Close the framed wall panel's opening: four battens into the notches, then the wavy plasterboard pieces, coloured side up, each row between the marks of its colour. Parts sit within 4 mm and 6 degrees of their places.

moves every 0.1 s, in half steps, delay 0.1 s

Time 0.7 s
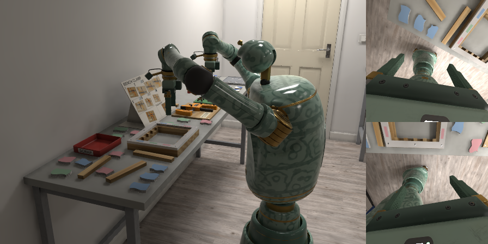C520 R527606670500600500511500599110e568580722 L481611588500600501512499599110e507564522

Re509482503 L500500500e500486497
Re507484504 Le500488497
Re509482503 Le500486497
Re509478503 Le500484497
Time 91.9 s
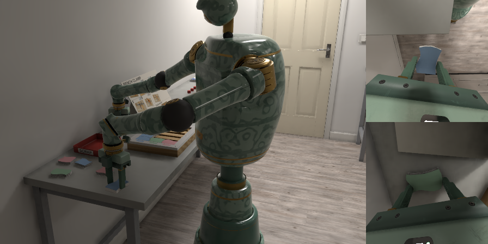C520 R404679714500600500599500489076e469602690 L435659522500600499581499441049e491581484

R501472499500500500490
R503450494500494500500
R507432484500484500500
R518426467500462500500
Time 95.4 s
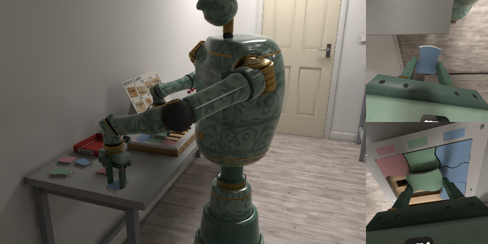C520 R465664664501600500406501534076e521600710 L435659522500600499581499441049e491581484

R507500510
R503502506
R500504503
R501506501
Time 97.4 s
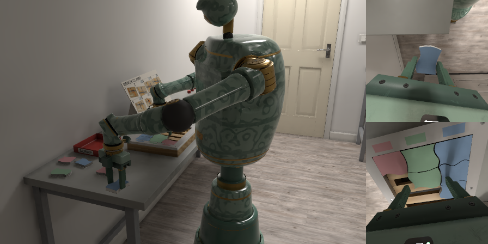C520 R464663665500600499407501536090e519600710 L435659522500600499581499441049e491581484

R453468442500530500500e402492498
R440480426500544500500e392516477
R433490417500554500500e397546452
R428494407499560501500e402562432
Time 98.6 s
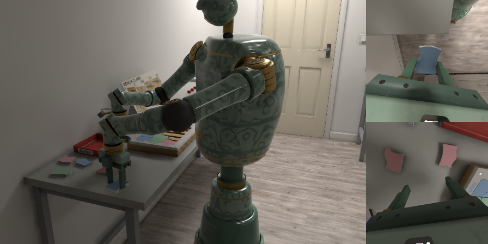C520 R420658608501600500508500600090e465617664 L435659522500600499581499441049e491581484

R431514410499554504500
R447522431499540501500
R463530451499526501500
R482534472
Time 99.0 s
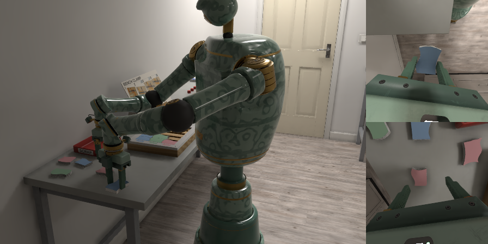C520 R409662594501600500537500593090e459616648 L435659522500600499581499441049e491581484

R493532487499504504500
R498526496
R501516499
R501508499
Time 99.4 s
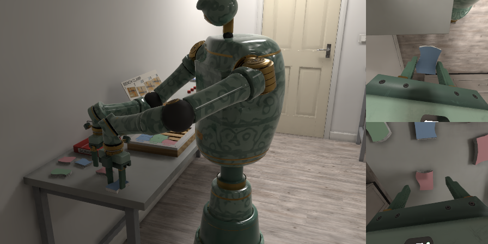C520 R408668591499600500540501592090e459616643 L435659522500600499581499441049e491581484

R500504500
hold
hold
hold
R507512493500500500472
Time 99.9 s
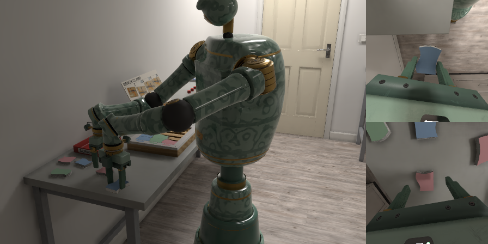C520 R407669591499600499540501592090e459617643 L435659522500600499581499441049e491581484

R512524487500498500500
R511532488
R507532493
R504526498
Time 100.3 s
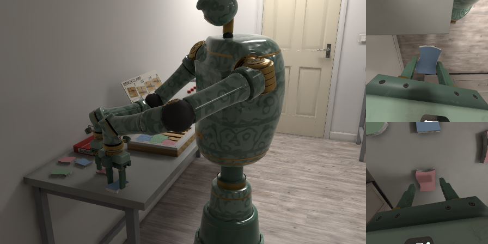C520 R409674589500600500539501592062e461618641 L435659522500600499581499441049e491581484

R503518500
R501512499
R500508500
R500504500
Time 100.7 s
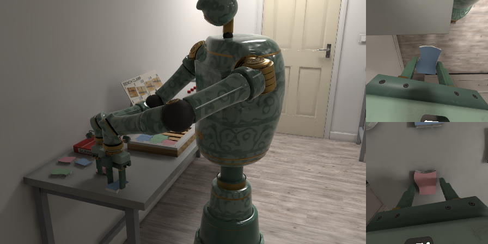C520 R410678589500600499539501592062e462619640 L435659522500600499581499441049e491581484

hold
hold
hold
R501498501500500500460
R501500501500500500460
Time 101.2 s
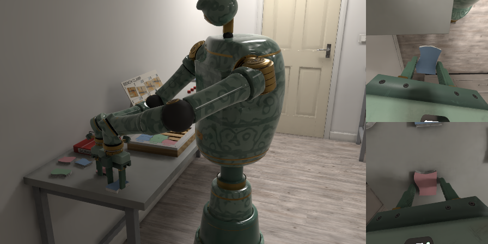C520 R409678589499600499539501592062e462619640 L435659522500600499581499441049e491581484

R501500501500500500460
R500500500500500500490
R500490500500500500490
R500474500500500500490
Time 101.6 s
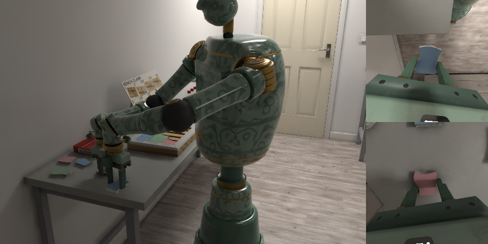C520 R410678589499600499539501592049e462619640 L435659522500600499581499441049e491581484

R506454497500494500500
R512436490500486500500
R524430478501468499500
R539438465500444497500
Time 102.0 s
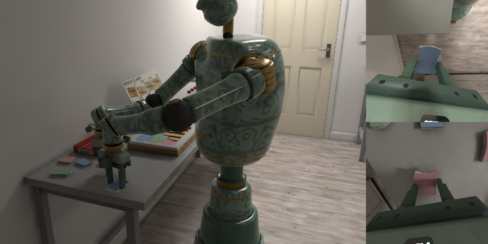C520 R412666587499600499528501596049e460617642 L435659522500600499581499441049e491581484

R550454456500426497500
R554470452501420499500
R555482451501418499500
R555492451501420499500
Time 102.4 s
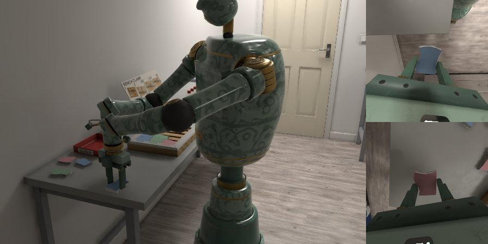C520 R423658577500600499472501596049e460617639 L435659522500600499581499441049e491581484

R555498451501420499500e511508469
R555498451501420499500e513510466
R555498451500426497500
R554500452500432497500
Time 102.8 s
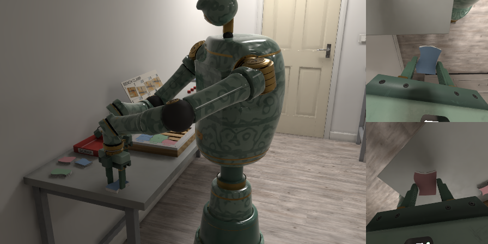C520 R435658566501600499424501564049e462618632 L435659522500600499581499441049e491581484

R547500456500446500500
R539498465500462500500
R528498477500478500500
hold
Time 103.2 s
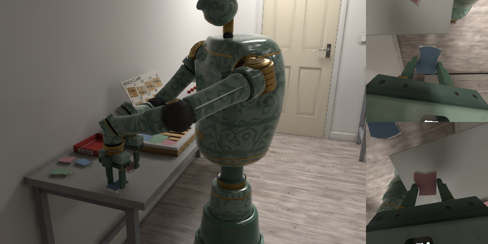C520 R443658559500600500408500538049e463619627 L435659522500600499581499441049e491581484

hold
hold
hold
R501500499500500500500
B500500496
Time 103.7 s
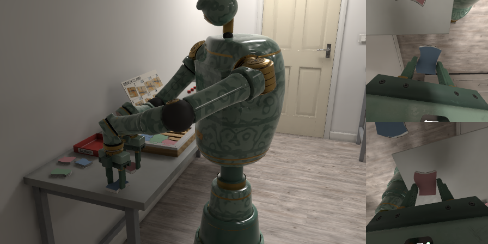C520 R443658559501600500408501538049e464619627 L435659522500600499581499441049e491581484

B500499490
R500498503 B501499482
B501498474
B502498467
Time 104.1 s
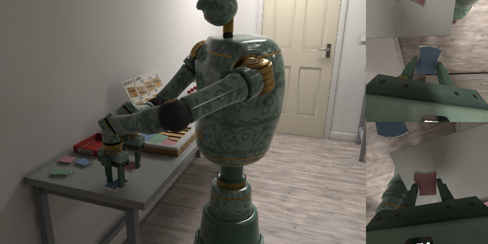C520 R442658563500600500409501541049e465619631 L433659526500600499579500438049e485581487

B502498460
B502497454
B502496447
B502496442
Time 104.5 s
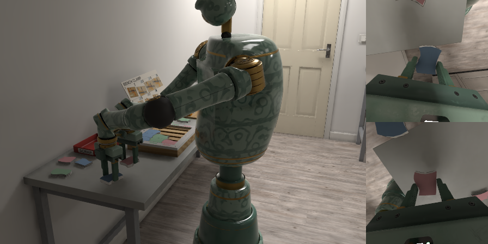C520 R439658577501600500415501552049e471619642 L425659542500600499570499429049e471581497

B502496436
B503496431
B503496426
B503496424
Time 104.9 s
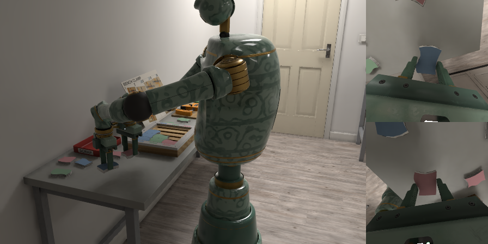C520 R437658599500600499427501568049e482619658 L417659567500600499555499417049e453581515

B503495420
B504495418
B504495416
B503495416
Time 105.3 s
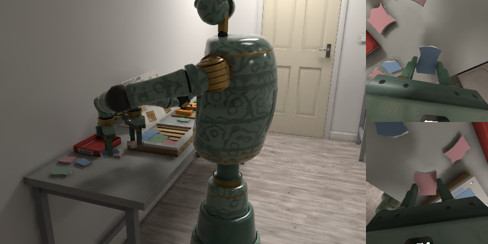C520 R441658626500600499445501583049e499619672 L414659600499600499534499406049e437581541

B503494415
B504494414
B504495416
B503495416
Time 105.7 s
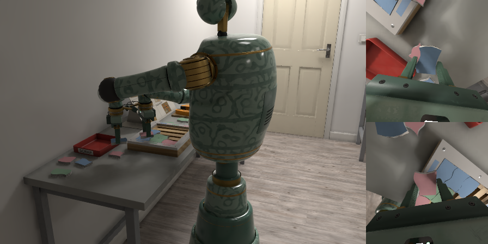C520 R451658649500600499464501593049e514619681 L418659630499600499512499401049e428581563

B503495421
B503495424
B503495427
B503496430
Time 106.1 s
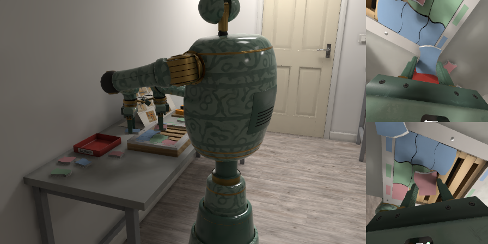C520 R469658674500600499491501600049e541619688 L432659664499600499485499401049e424581601

B503496436
B502496442
B502497447
B502498453
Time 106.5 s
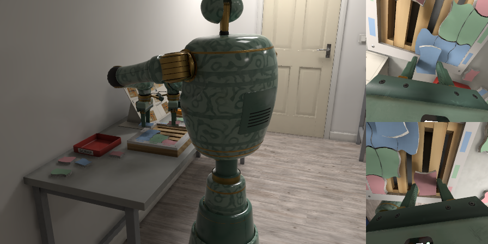C520 R485658688500600499509501600049e558619688 L447659685499600500467499405049e427581623

B502498460
B502498467
B501498474
B501498482
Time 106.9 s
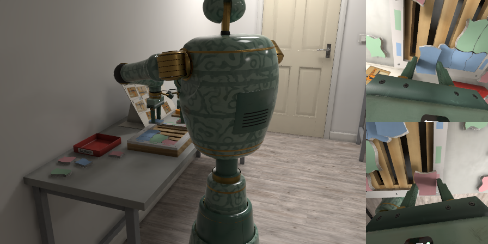C520 R495658695500600499521501598049e567619687 L458659696499600500457499410049e431581636

B500499489
hold
hold
L491502486
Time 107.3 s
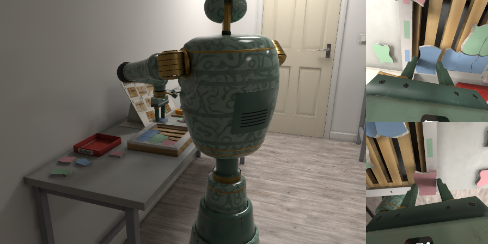C520 R498658696500600499523501597049e569619686 L461659699499600500454499411049e432581638

L485506478
L485516481
L494524489
L498524496
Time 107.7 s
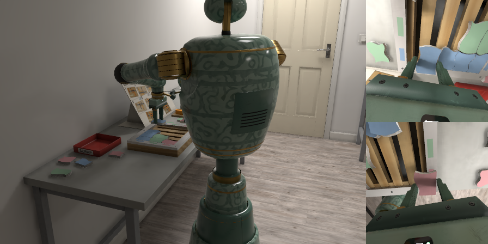C520 R498658696500600499523501597049e569619686 L458661695499600500454500411049e429583635

L500520500500502500500
L500512500
hold
L501500499
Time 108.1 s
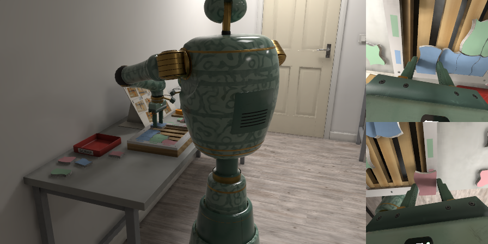C520 R498658696500600499523501597049e569619687 L458665695499600500454499411049e430584635

hold
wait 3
L494500494
L491500492
L491500492
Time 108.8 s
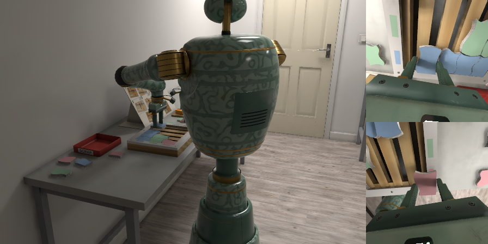C520 R498658696500600499523501597049e569619687 L458665694499600500454499411049e429584634

L496500496
L499502499
L500504500
L500508500
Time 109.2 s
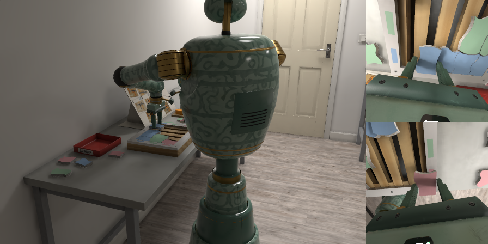C520 R498658696500600499523501597049e569619687 L457666693499600500454499411049e429585634

L500510500
L499508499
L497506497
L497504497
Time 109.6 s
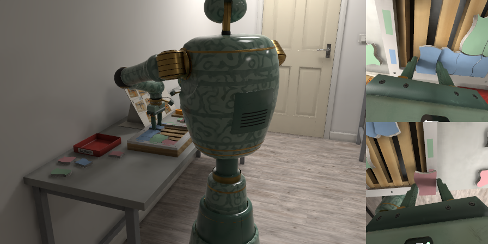C520 R498658696500600499523501597049e569619687 L456668694499600500454499411049e429586633

hold
hold
L501500499500500500513
hold
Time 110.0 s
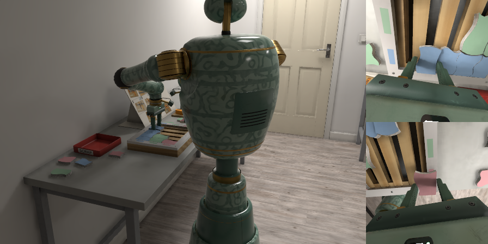C520 R498658696500600499523501597049e569619687 L456668693499600500454499411051e429586633

hold
hold
R500498497 L499496499
R491498489 L497480497
R481500479 L494464492
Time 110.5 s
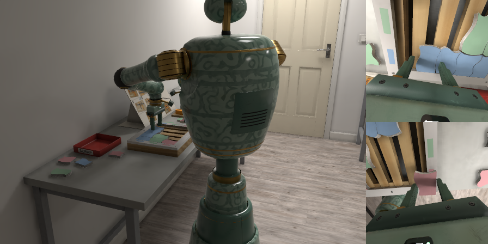C520 R498658695500600499523501597049e568619686 L456667693499600500454499411062e428585633

R475506474 L475458474500498500500
R474510470 L451462450500496500500
R481516476 L429474427500492500500
R490520488 L416486412499492501500
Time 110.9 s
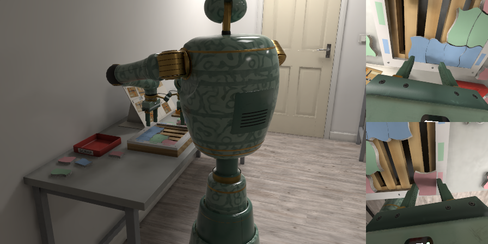C520 R493660690500600499523501597049e564619683 L447659684499600500456500410062e419580623

R498522496 L410496403499490501500e444480400
R501520499 L410500403500490500500e452480396
R500512500 L410500403500488500500
R500506500 L410500403497488500500
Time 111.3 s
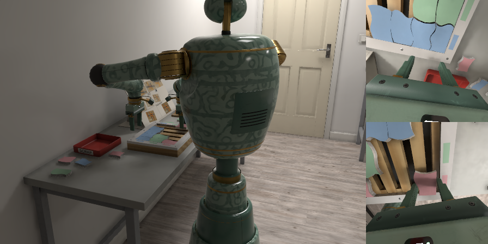C520 R492664690500600499523501597049e564621682 L428659663499600501464500407062e408576600

L410500403497488500500
L413500403500488500500
L413500403500488500500
L411500405499488501500
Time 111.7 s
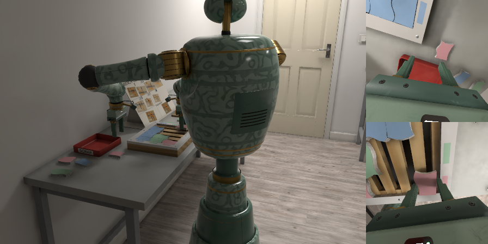C520 R492665690500600499523501597049e564621682 L409659642499600500472500404062e405573578

L413500406497488500500
L413500406499488499500
L410500403500488500500
L413498403499488501500
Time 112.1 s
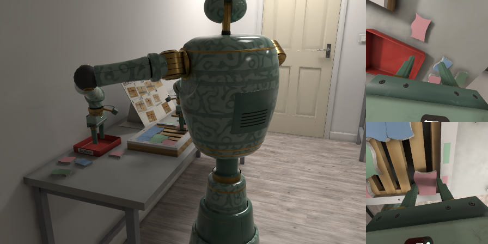C520 R492665690500600499523501597049e564621682 L391659622500600500481500402062e408570562

L414498404499490501500
L413500403500490500500
L411506405500490500500
L417512410500490500500
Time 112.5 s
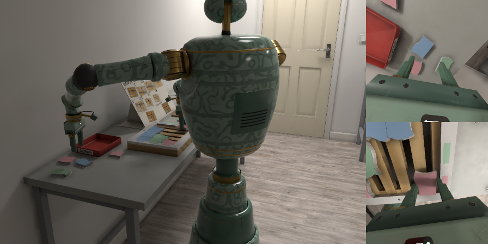C520 R492665690500600499523501597049e564621682 L372659601499600500488500401062e410567553

L433520428500492500500
L451528447
L472532468499498501500
L487532485
